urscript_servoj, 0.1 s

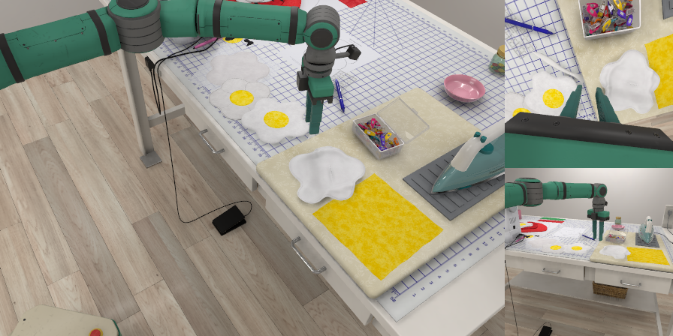R joints 41 92 93 45 87 87 -15, 435 -710 982, 2 -4 -100, -95 -33 -1, 34. Camera -443 -712 1763, 66 11 -74, 20 -98 2
servoj([0.7192, 1.6096, 1.6207, 0.7783, 1.5256, 1.5172, -0.2574])
rq_move(187)

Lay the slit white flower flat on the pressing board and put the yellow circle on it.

servoj([0.6196, 1.6181, 1.6176, 0.8735, 1.5141, 1.5331, -0.2528])
